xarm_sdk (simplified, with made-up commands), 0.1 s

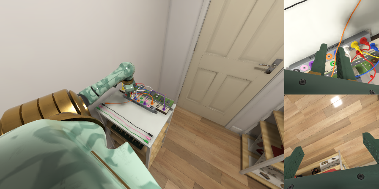R 294 -398 421, 0 0 -100, 0 100 0, 110. L 359 531 147, 4 16 -99, 37 92 16, 19. Base. Head 50 42. Camera 95 64 621, 48 57 -67, 77 -64 0
right.set_servo_cartesian([293.6, -398.2, 420.8, 179.9, -0.1, 180.0])
right.set_gripper_position(850)
left.set_servo_cartesian([359.4, 530.7, 147.3, 170.8, -1.5, 158.5])
left.set_gripper_position(143)
base.move(0.0, 0.0, 0.0)
head.move(50.1, 41.9)

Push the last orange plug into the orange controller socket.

right.set_servo_cartesian([293.8, -398.2, 420.5, 179.9, -0.1, 180.0])
left.set_servo_cartesian([330.7, 571.7, 130.1, 170.2, -14.8, 152.9])
base.move(0.1, 0.0, 0.0)
